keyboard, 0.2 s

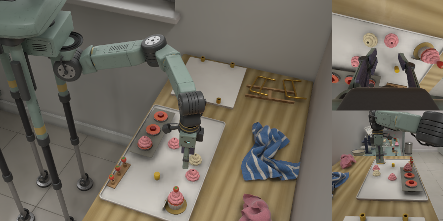R 75 1031 887, -1 100 0, -16 0 -99, 55. Camera 1940, 0 68 74, 100 0 0

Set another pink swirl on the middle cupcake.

> d14 f13 s11
